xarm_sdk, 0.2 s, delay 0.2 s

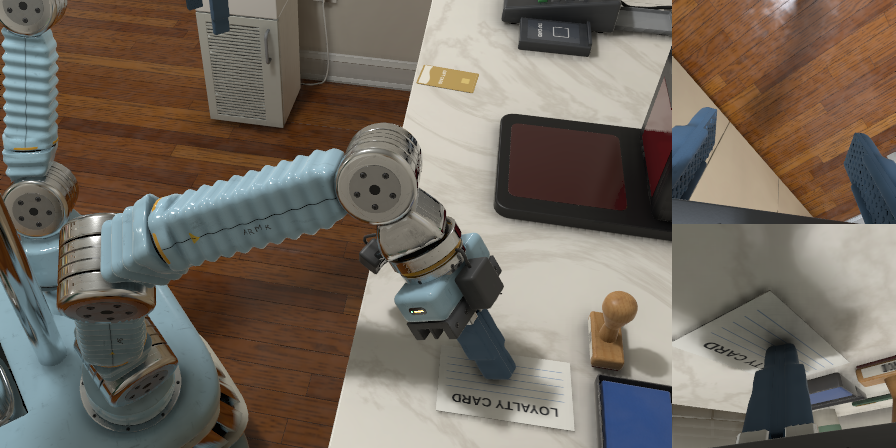R 321 -643 921, 25 -57 -79, 92 40 0, 0. L 425 202 879, 0 0 -100, 0 100 0, 94. Camera -32 -896 1501, 40 60 -70, 83 -55 0
right.set_servo_cartesian([320.9, -643.1, 920.7, 179.8, 38.3, 113.3])
right.set_gripper_position(0)
left.set_servo_cartesian([424.7, 202.1, 879.1, 180.0, -0.1, -180.0])
left.set_gripper_position(850)

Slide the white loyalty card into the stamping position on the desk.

right.set_servo_cartesian([296.0, -642.7, 915.0, 180.2, 37.9, 113.4])
right.set_gripper_position(3)
left.set_servo_cartesian([424.8, 202.5, 878.9, 180.0, -0.1, -180.0])
